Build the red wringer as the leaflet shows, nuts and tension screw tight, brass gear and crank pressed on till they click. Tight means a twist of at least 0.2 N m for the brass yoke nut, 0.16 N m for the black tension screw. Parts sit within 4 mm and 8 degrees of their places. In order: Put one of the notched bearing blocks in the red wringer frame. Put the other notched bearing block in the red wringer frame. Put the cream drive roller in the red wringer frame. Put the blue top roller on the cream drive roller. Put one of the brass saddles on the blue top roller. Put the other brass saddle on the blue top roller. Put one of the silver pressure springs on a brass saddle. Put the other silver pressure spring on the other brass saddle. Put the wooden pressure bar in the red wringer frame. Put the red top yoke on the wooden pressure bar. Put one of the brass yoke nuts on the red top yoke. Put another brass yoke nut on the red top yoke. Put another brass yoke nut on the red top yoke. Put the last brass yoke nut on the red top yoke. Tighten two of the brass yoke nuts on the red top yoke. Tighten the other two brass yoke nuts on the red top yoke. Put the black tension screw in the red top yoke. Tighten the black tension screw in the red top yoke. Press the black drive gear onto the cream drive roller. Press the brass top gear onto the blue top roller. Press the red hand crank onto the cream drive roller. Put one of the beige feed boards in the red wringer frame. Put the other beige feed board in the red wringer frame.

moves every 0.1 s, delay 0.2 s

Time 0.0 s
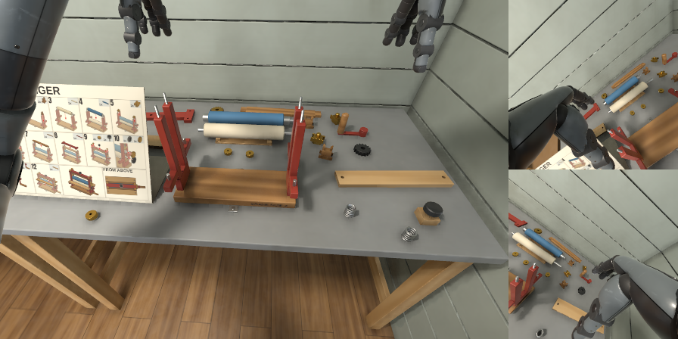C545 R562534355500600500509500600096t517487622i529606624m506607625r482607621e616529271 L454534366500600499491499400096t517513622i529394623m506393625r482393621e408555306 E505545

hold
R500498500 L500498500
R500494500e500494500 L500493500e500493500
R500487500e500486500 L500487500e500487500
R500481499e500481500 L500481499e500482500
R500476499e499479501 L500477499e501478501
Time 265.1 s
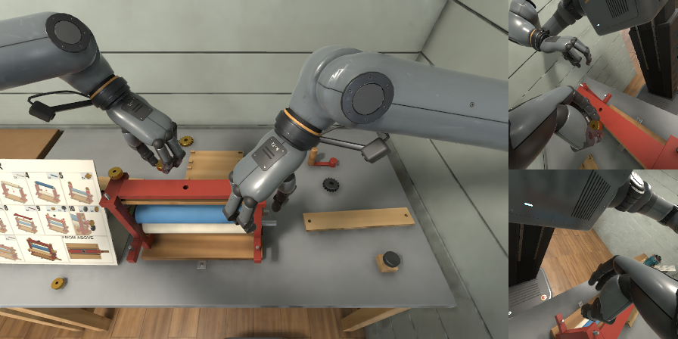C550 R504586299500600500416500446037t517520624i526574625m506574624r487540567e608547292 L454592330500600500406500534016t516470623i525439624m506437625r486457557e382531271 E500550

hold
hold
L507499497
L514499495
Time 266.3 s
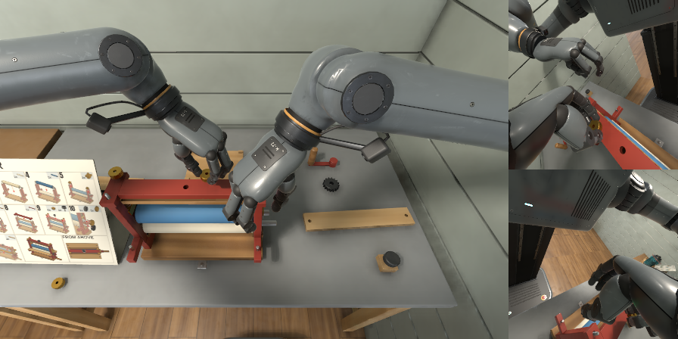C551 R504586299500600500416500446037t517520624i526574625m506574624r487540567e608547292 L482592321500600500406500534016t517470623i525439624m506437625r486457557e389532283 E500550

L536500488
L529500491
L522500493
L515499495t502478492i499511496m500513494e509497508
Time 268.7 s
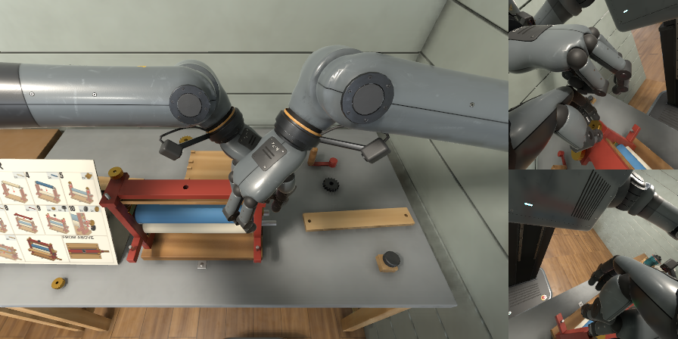C551 R504586299500600500416500446037t517520624i526574625m506574624r487540567e608547292 L502597316500600500406500534016t516470623i525439624m506437625r486457557e399534294 E500550

L500503500
L499504500t501490498i500505499m500506498
Lt500501500i500501500m500501500
Li500499500m500499500
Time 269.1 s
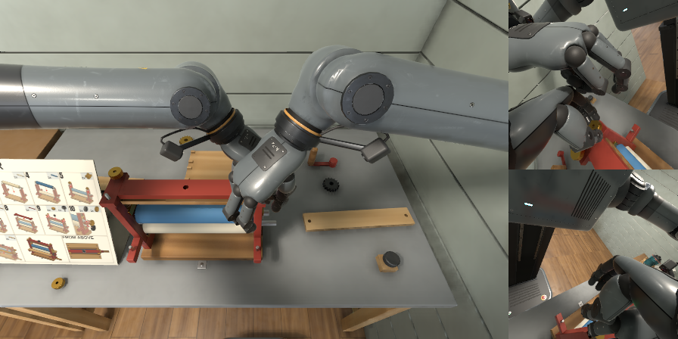C551 R504586299500600500416500446037t517520624i526574625m506574624r487540567e608547291 L502598315500600500406500534016t517470623i525439624m506437625r486457557e399535294 E500550

Lt500501500i500499500m500498500
Lt500502500i500498500m500498500
Lt500503500i500498500m500498500
Lt500508500i501490499m500492499r500501504
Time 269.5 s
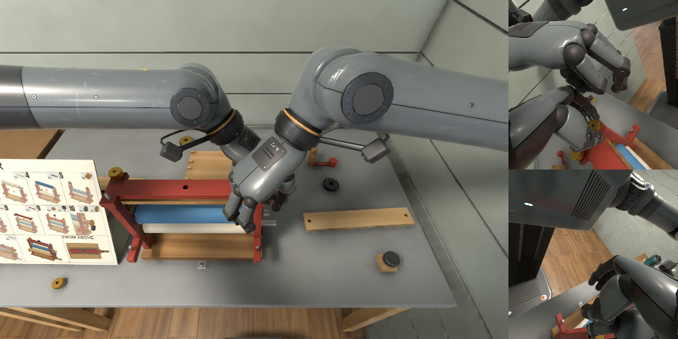C551 R504586299500600500416500446037t517520624i526574625m506574624r487540567e608547291 L502598316500600500406500534021t517472623i525437625m506434625r486457557e399535294 E500550

Li501488499m500490499r500501505
Li501491500m500493500r500501505
Li500497500m500498500r500501505
Lr500501505
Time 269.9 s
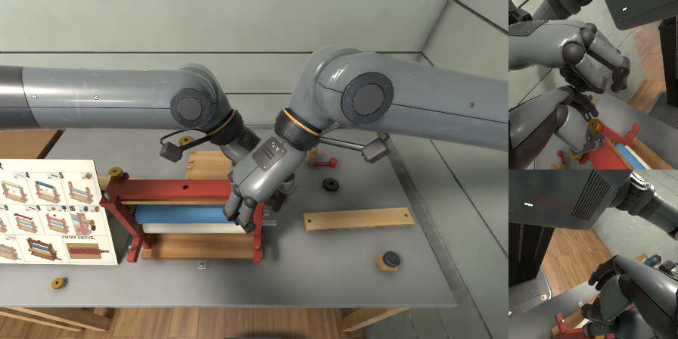C551 R504586299500600500416500446037t517520624i526574625m506574624r487540567e608547291 L502598316500600500406500534036t517479623i526427624m506426624r487458560e399535294 E500550

Li500501500r500501504
Lm500501500
Lr500500501
hold
L500496500
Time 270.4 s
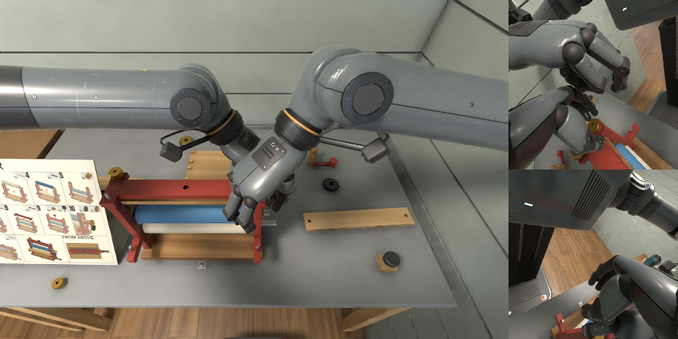C551 R504586299500600500416500446037t517520624i526574625m506574624r487540567e608547291 L502598316500600500406500534038t516480623i526426624m506426624r487460566e399535294 E500550

L500489500
L494482504
L485478509
L473480509t500501500i500499500m500499500e486490483
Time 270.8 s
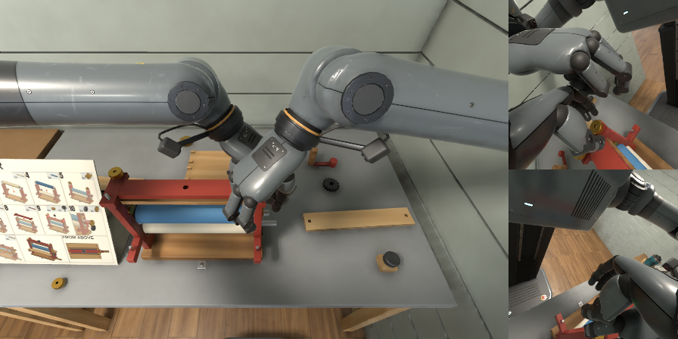C551 R504586299500600500416500446037t517520624i526574625m506574624r487540567e608547291 L501594316500600500406500534038t516480623i526426624m506426624r487459566e398533293 E500550

L460486505
L452491498
L448496492m500499500
L448500489
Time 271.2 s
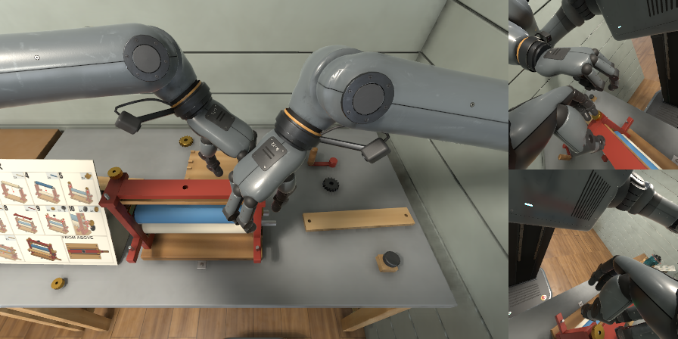C551 R504586299500600500416500446037t517520624i526574625m506574624r487540567e608547291 L485587318501600501406500534039t516481623i526425624m506426624r487459566e389530282 E500550

L448501488
L448501488
L448501489
L448501489
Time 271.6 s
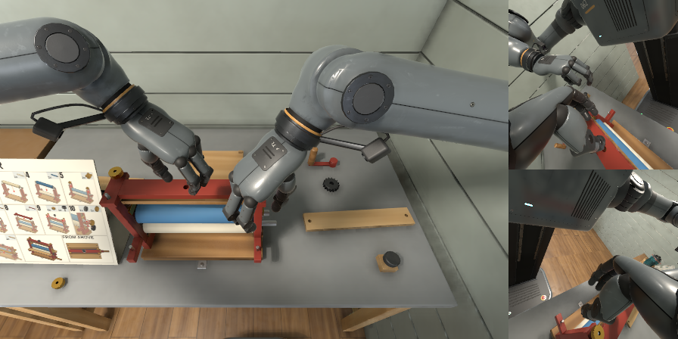C551 R504586299500600500416500446037t517520624i526574625m506574624r487540567e608547291 L462587314501600501406501534040t516481623i526425624m506425624r487459566e380528262 E500550

L447500489
L447500488
L448501488
L448501489
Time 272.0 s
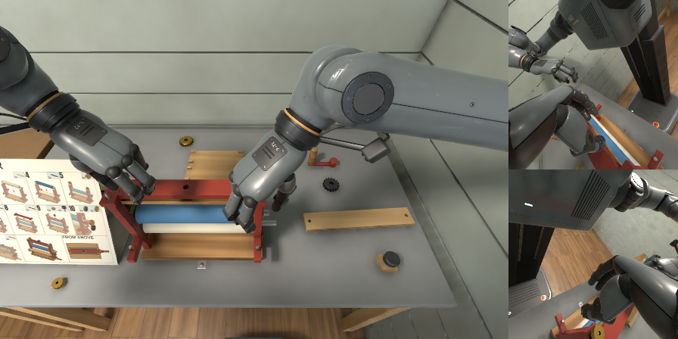C551 R504586299500600500416500446037t517520624i526574625m506574624r487540567e608547291 L442587309501600501406501534040t516481623i526425624m506425624r487459566e378525247 E500550

L447501489
L447501489e503498478
L447500489500500502500
L447502489
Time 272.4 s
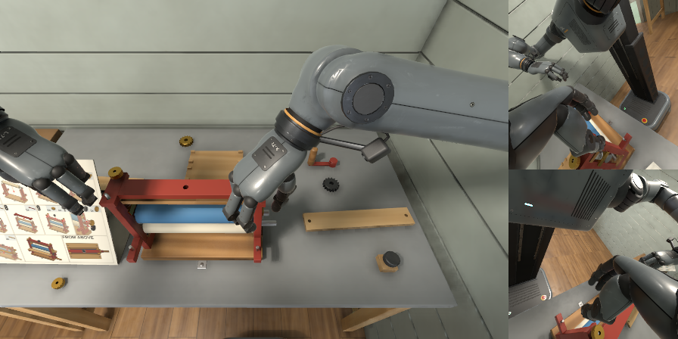C551 R504586299500600500416500446037t517520624i526574625m506574624r487540567e608547291 L416587304501600500406501534040t516481623i526425624m506425624r487459566e379521231 E500550

L448505488
L449510489
L451517490
L456527491
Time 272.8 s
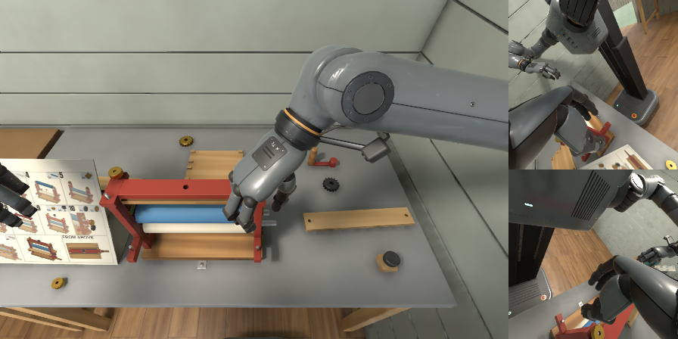C551 R504586299500600500416500446037t517520624i526574625m506574624r487540567e608547292 L396588299501600501406500534040t516481623i526425624m506425624r487459566e380520227 E500550

L464537492
L473544495
L483549497
L491552498
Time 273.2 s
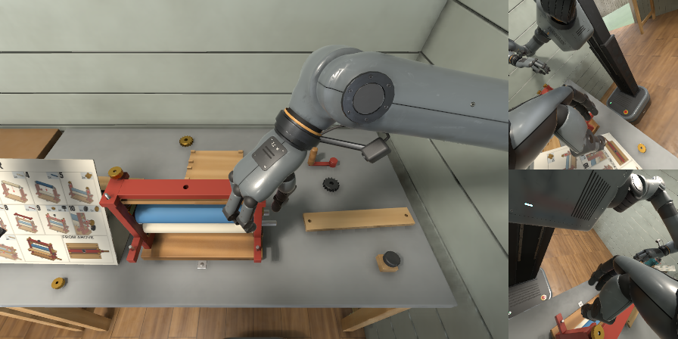C551 R504586299500600500416500446037t517520624i526574625m506574624r487540567e608547291 L379601296501600501406501534040t516481623i526425624m506425624r487459566e380521229 E500550

L496553499
L499552500500500501500
L500551500
L500546500
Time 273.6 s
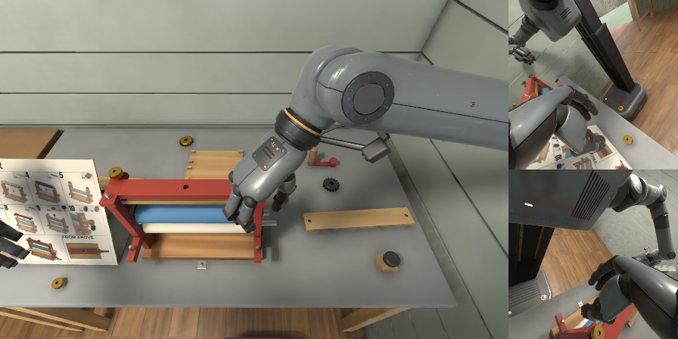C551 R504586299500600500416500446037t517520624i526574625m506574624r487540567e608547291 L375624295501600500406501534040t516481623i526425624m506425624r487459566e377526238 E500550

L500539500
L500530500
L500522499
L500513499
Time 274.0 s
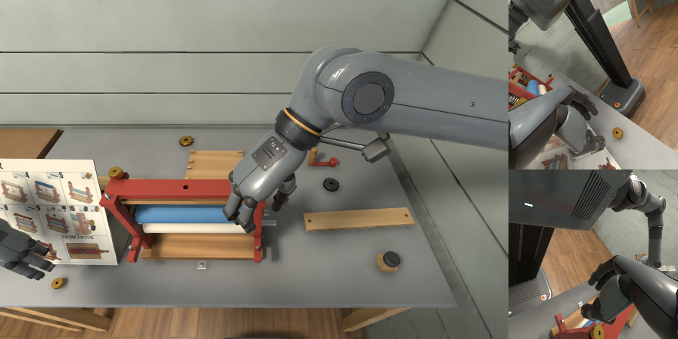C551 R504586299500600500416500446037t517520624i526574625m506574624r487540567e608547291 L375644295501600500406501534040t516481623i526425624m506425624r487459566e375535249 E500550

hold
L500500500
hold
hold
L500505499
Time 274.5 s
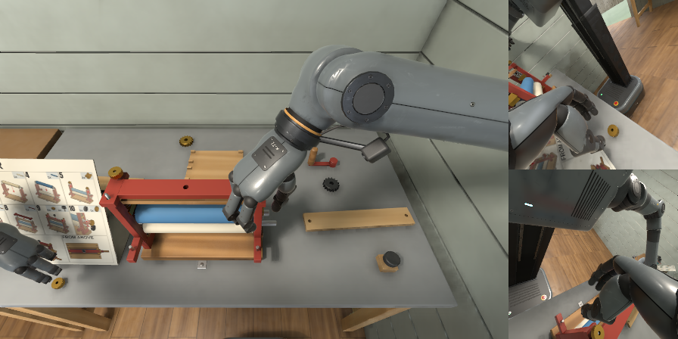C551 R504586299500600500416500446037t517520624i526574625m506574624r487540567e608547291 L375648295500600500406500534040t516481623i526425624m506425624r487459566e375537250 E500550

L500512496
L501517494e501504508
L501519494e501506511
L501518496e500509507
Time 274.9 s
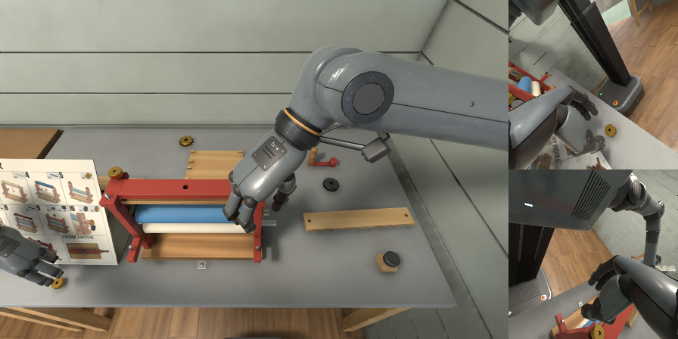C551 R504586299500600500416500446037t517520624i526574625m506574624r487540567e608547291 L375651293500600500406500534040t516481623i526425624m506425624r487459566e375538251 E500550

L501517496
L500515498
L500514500
L500513500
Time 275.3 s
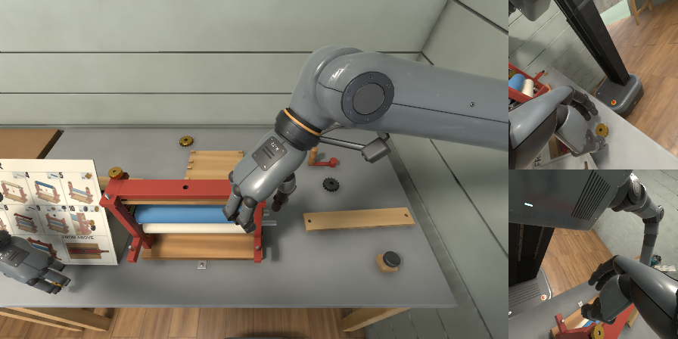C551 R504586299500600500416500446037t517520624i526574625m506574624r487540567e608547291 L375660292500600500406500534040t516481623i526425624m506425624r487459566e375543255 E500550

L500511500
L501506500
hold
hold
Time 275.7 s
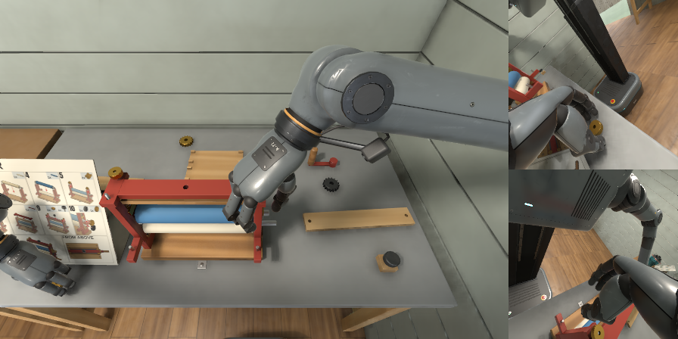C551 R504586299500600500416500446037t517520624i526574625m506574624r487540567e608547291 L376665291501600500406501534040t516481623i526425624m506425624r487459566e375546257 E500550

Lt500498500i500502500m500503500
Lt500492500i499508500m500508500
Lt500489500i499511500m500512500
Lt500489500i499511500m500512500
Lt500490500m500505500
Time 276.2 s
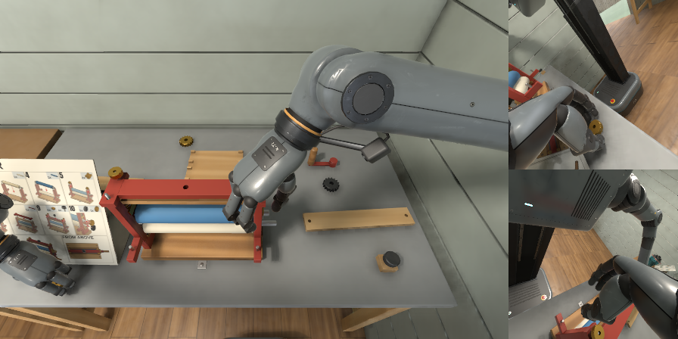C551 R504586299500600500416500446037t517520624i526574625m506574624r487540567e608547291 L376665292500600500406500534031t516477623i526429625m506430625r487459566e375546257 E500550

Lt500503500i500502500m500501500
Lt501491497i500505498m500505497r500500499
Lt503480492i499511496m500511495r500500497
Lt504469488i499514495m500515494
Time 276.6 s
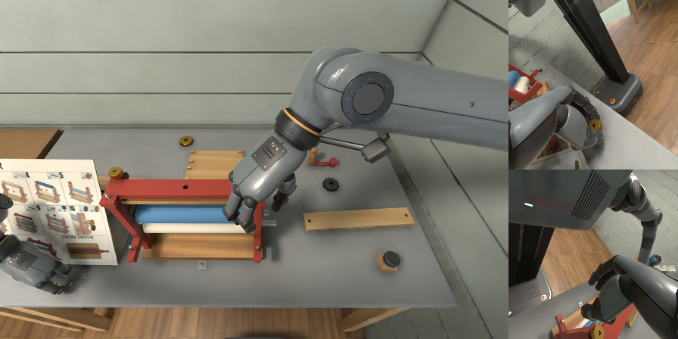C551 R504586299500600500416500446037t517520624i526574625m506574624r487540567e608547291 L376665292500600500406500534020t516472624i525436625m506436625r487459566e375546257 E500550

Lt504471489i499514495r500500497
Li499515495m500515494r500500497
L500495500
L500490500r500500497
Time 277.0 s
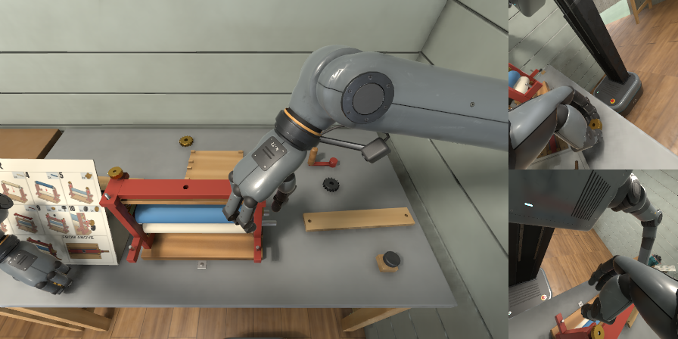C551 R504586299500600500416500446037t517520624i526574625m506574624r487540567e608547291 L376665292500600500406500534016t517469623i525437624m506438624r487459562e375546257 E500550

L500487500t503472488r500500497
L501485499
L500482500r500499497
L500481500
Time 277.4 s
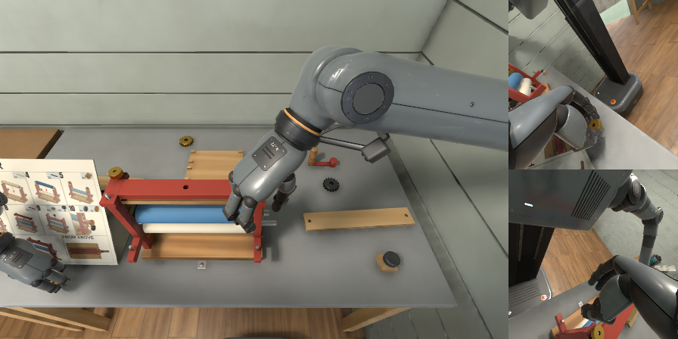C551 R504586299500600500416500446037t517520624i526574625m506574624r487540567e608547291 L376660292500600500406500534015t517469623i525437624m506438624r487459559e375543256 E500550

L500484500
L500488500t503473489i499516494m500515493r500499499
L500493500
hold
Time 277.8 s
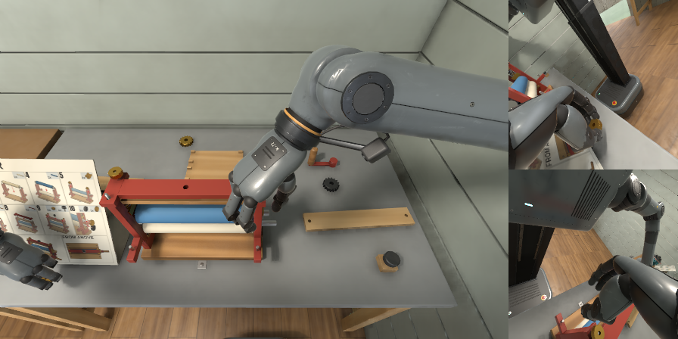C551 R504586299500600500416500446037t517520624i526574625m506574624r487540567e608547291 L376653292500600500406500534015t516469622i525437624m506438625r487458557e375538251 E500550

hold
hold
L501492500
L501482499
L500472499500499500500
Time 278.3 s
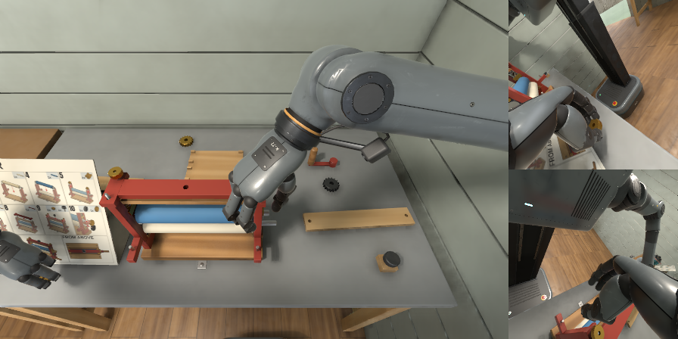C551 R504586299500600500416500446037t517520624i526574625m506574624r487540567e608547291 L376652292500600500406500534015t516469623i525437624m506438625r486458556e375538251 E500550

L500465500
L500457500500499500500
L500451500500498500500
L500448499
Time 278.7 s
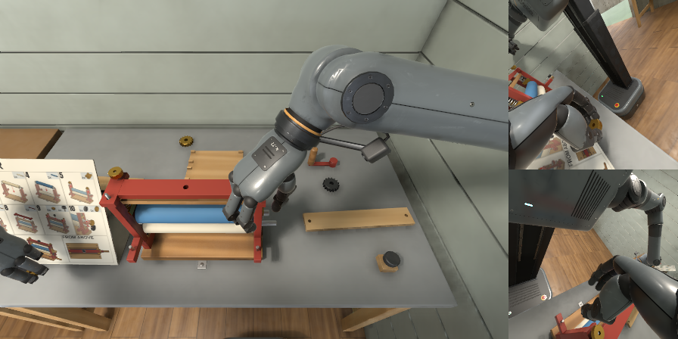C551 R504586299500600500416500446037t517520624i526574625m506574624r487540567e608547291 L376636292500600501405500533015t516469623i525437624m506438625r486458556e376529242 E500550

L501446499499499499500
L501446500499498499500
L501447501e506492478
L504447502500498499500
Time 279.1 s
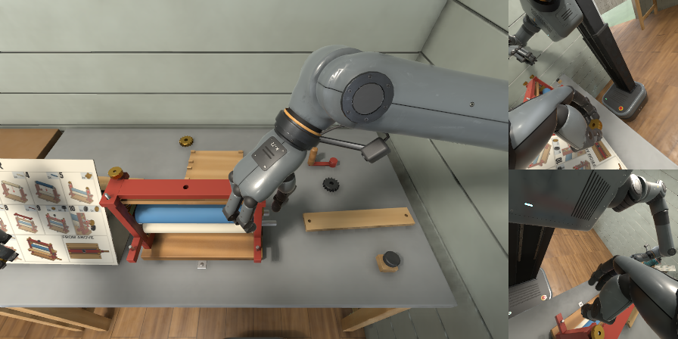C551 R504586299500600500416500446037t517520624i526574625m506574624r487540567e608547292 L376615292500600500405500531015t516469623i525437624m506438625r486458556e378523234 E500550

L508448503500497499500
L515451506499496500500
L524456511499495500500
L535470516499494499500
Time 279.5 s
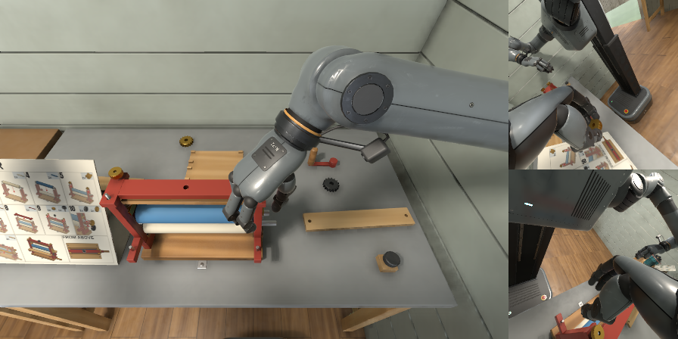C550 R504586299500600500416500446037t517520624i526574625m506574624r487540567e608547292 L379589293500600500403499526015t516469623i525437624m506438625r486458556e382519223 E500550

L543485520499493499500
L547494522500493499500
L549499522500493499500
L550500522500493499500
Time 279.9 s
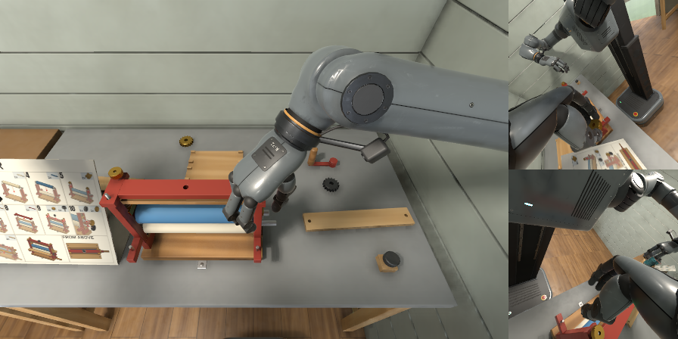C551 R504586299500600500416500446037t517520624i526574625m506574624r487540567e608547291 L397580301499600499401500516015t516469623i525437624m506438625r486458556e382519224 E500550

L549500522500493499500
L548503522501493499500
L545508521501493499500
L532517515500495499500
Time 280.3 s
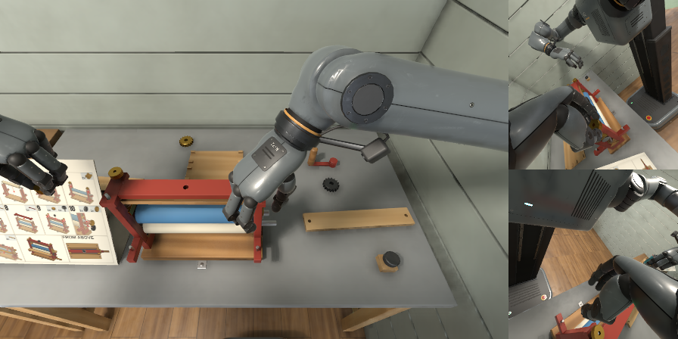C551 R504586299500600500416500446037t517520624i526574625m506574624r487540567e608547291 L418581311500600499400500506015t516469623i525437624m506438625r486458556e379521231 E500550

L518524509500497499500
L508524504501498499500
L502518501
L500509500
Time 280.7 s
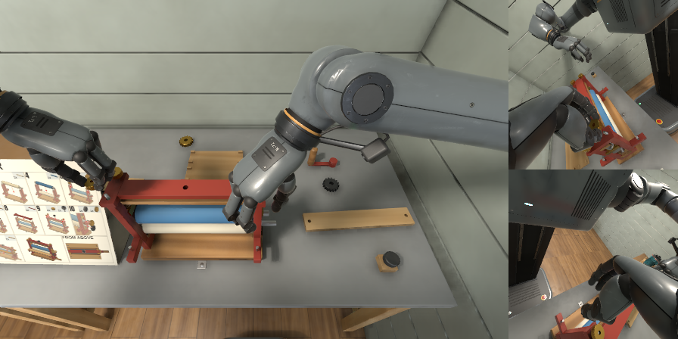C551 R504586299500600500416500446037t517520624i526574625m506574624r487540567e608547291 L428590315500600498400500500015t516469623i525437624m506438625r486458556e378523238 E500550

hold
hold
L500504500501500500500
L499508501502500500500
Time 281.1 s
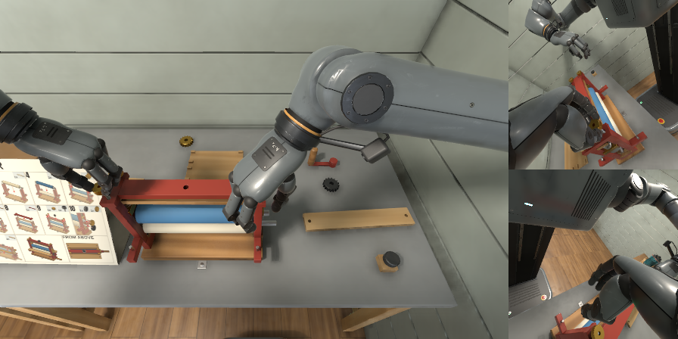C551 R504586299500600500416500446037t517520624i526574625m506574624r487540567e608547291 L428592315501600499400501500015t516469623i525437624m506438625r486458556e378523238 E500550

L499508501
L499506500
L500505500
L500505500
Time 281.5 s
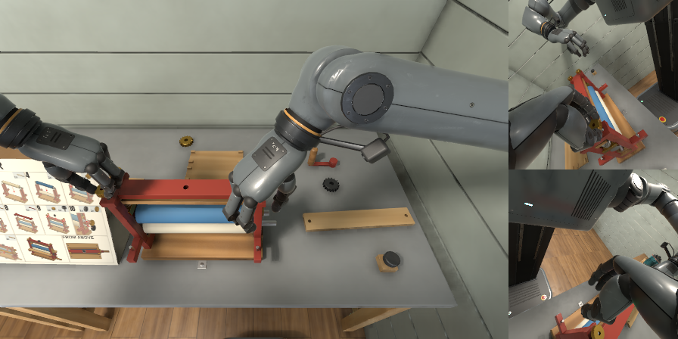C551 R504586299500600500416500446037t517520624i526574625m506574624r487540567e608547291 L428595316501600500400501500015t516469623i525437624m506438625r486458556e378523238 E500550

L500504500
L500504500
hold
hold
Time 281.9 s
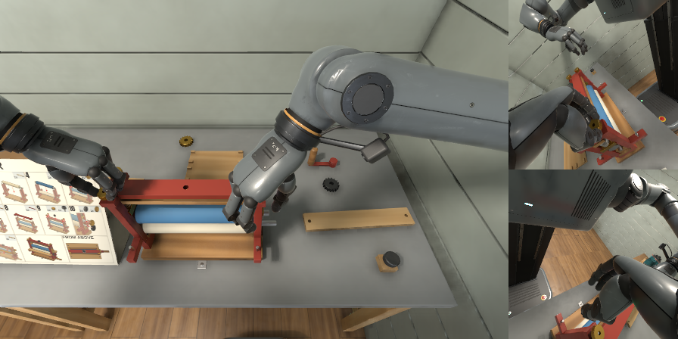C551 R504586299500600500416500446037t517520624i526574625m506574624r487540567e608547291 L428597316501600500400501500015t516469623i525437624m506438625r486458556e378523239 E500550

hold
L500502500t504473489m500516492
L500503500500501501500
L500502501500509501500
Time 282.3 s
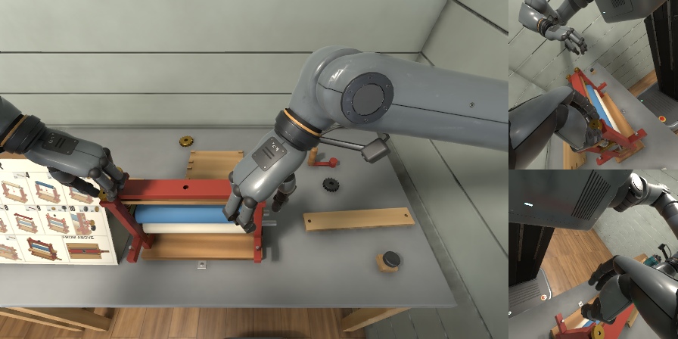C551 R504586299500600500416500446037t517520624i526574625m506574624r487540567e608547291 L428598316501600500400501500015t516469623i525437624m506438625r486458556e378523239 E500550

L500502501500519501500
L500502501499531501500
L500502501499540501500
L501502502500544500500
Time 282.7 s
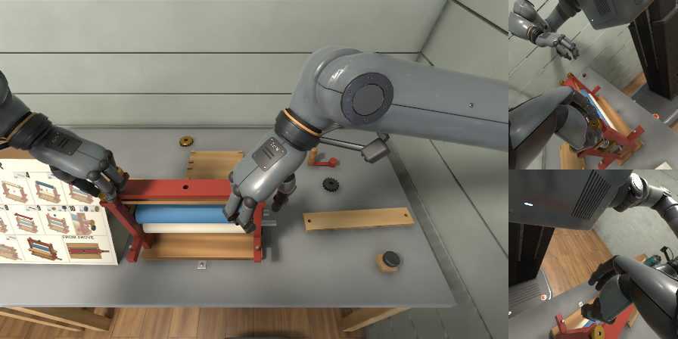C550 R504586299500600500416500446037t517520624i526574625m506574624r487540567e608547292 L428598316500600500404500527015t517469623i525437624m506438624r486458556e377526247 E500550

L501502502500544500500e505512537
L501502502500544501500
L502502502500545501500
L502502502500545501500
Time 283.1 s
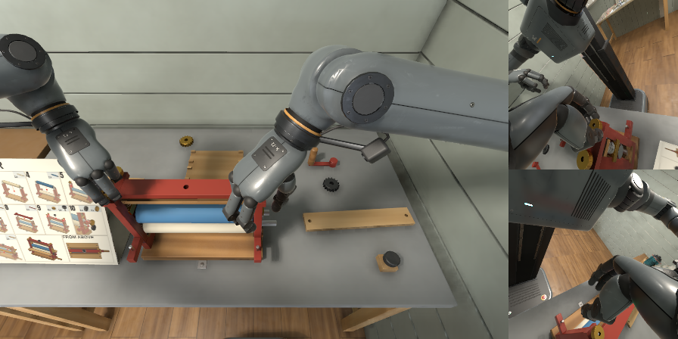C550 R504586299500600500416500446037t517520624i526574625m506574624r487540567e608547292 L428598316500600500441500581015t518469623i525437624m506439624r486458556e379531262 E500550

L502502502500543501500
L503502502500535501500
L503502502500525500500t500479493i499512496m500511495e506501513
L503502501500514500500t500493498i500504499m500504499
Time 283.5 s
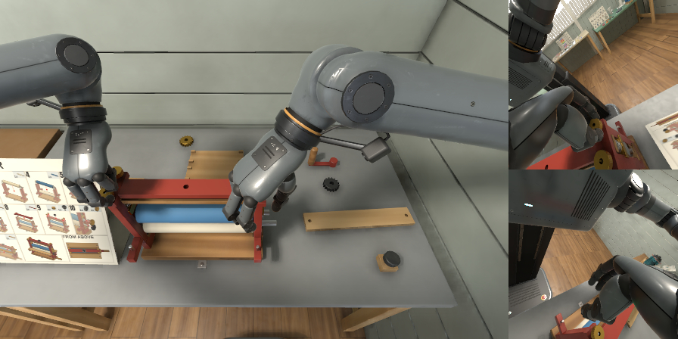C550 R504586299500600500416500446037t517520624i526574625m506574624r487540567e608547292 L428598317500600500493500600015t518469623i525437624m506439624r486458556e381535270 E500550

Lt500501500i500500499m500499500
Lt500501500i500499500
Lt499502500i500499500m500498500
Lt499502500i500499500m500498500
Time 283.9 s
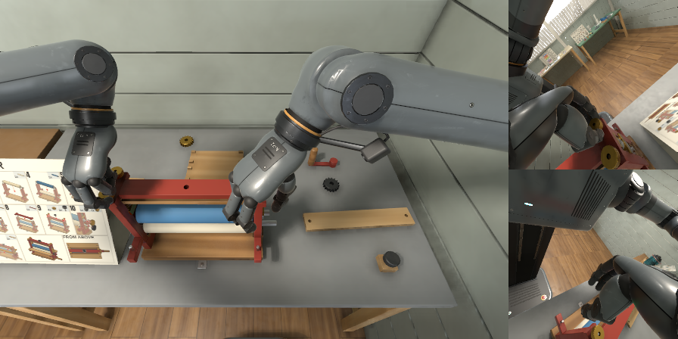C550 R504586299500600500416500446037t517520624i526574625m506574624r487540567e608547292 L428598317500600500510500600018t519471623i525435624m506437624r486458556e383535273 E500550

L501501501t499506500i500496500m500493500r500501502
Lt499508500i501492500m500490500r500501505
Li501491500r500501505
Lt499504501i500495500r500501506
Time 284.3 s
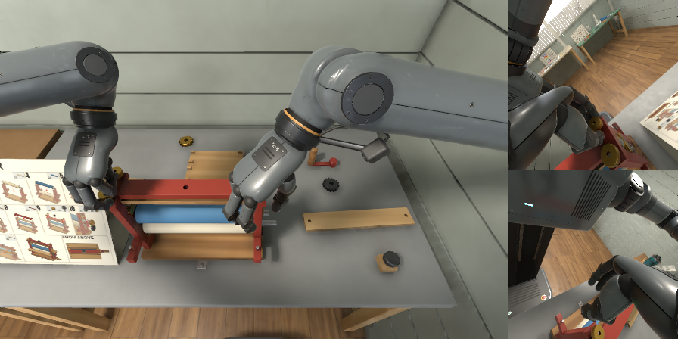C551 R504586299500600500416500446037t517520624i526574625m506574624r487540567e608547292 L428598317500600500510500599026t518474623i526431625m506433624r487458557e383535273 E500550

Li500499500r500501505
Li500502500r500501505
hold
hold
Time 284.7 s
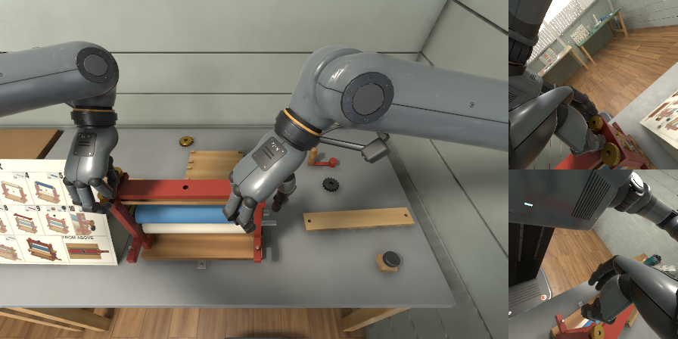C551 R504586299500600500416500446037t517520624i526574625m506574624r487540567e608547291 L428598317500600500510500599038t517480624i526425625m506426624r487460565e383535273 E500550

L500494500
L500487500
L500481500
L500479499
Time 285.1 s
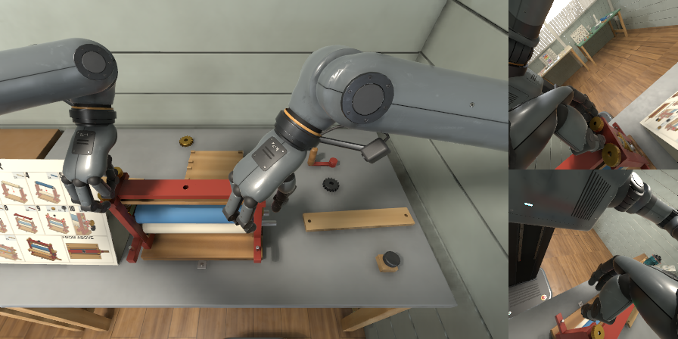C551 R504586299500600500416500446037t517520624i526574625m506574624r487540567e608547291 L428596317500600500510500599037t517480624i526426625m506426624r487460567e383534273 E500550

L500481499
L500486500
L500493500
hold
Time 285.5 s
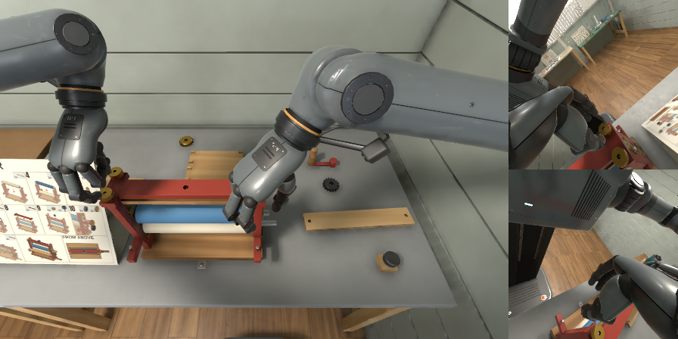C551 R504586299500600500416500446037t517520624i526574625m506574624r487540567e608547291 L428588317500600500510500599037t517480624i526426625m506426624r487460567e383532272 E500550

hold
hold
R500497500 L500497500
R500491500e500491500 L500491500e500490500
R500485500e500484500 L500485500e500483500
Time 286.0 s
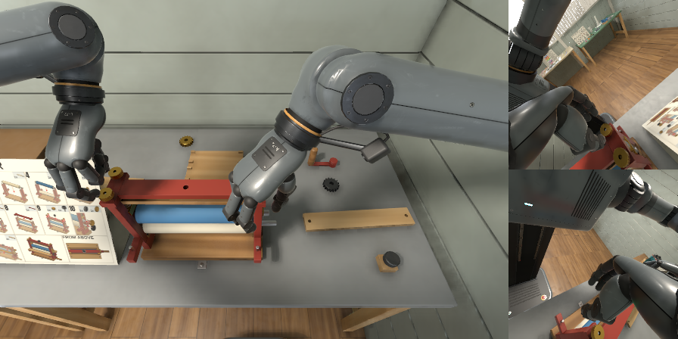C551 R504586299500600500416500446037t517520624i526574625m506574624r487540567e608547291 L428587317500600500510500599037t517480624i526426625m506426624r487460567e383532272 E500550

R500481499e500480500 L500480499e500479500
R500476499e500478500 L500476499e500478499
R500474500e500478500 L500475500e500478499
R500478500e500480500 L500478500e500480500
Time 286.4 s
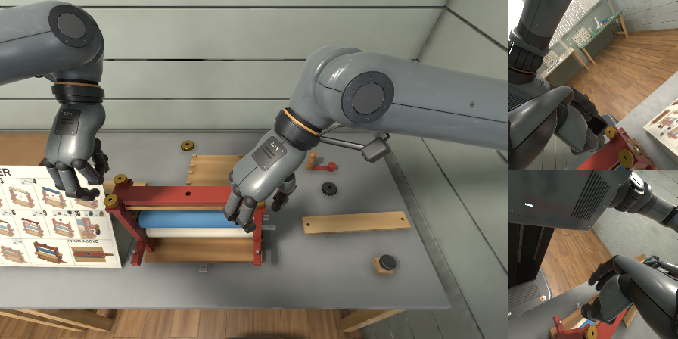C551 R504585298500600500416500446037t517520624i526574625m506574624r487540567e608547292 L428586317500600500510500599037t517480624i526426625m506426624r487460567e383531272 E500550

R500479500e500479500 L500478500e500480500
R500481500e500480500 L501480500e500480500
R500481500e500481500 L501481500e500481500
R500481500e500482500 L500482500e500481500
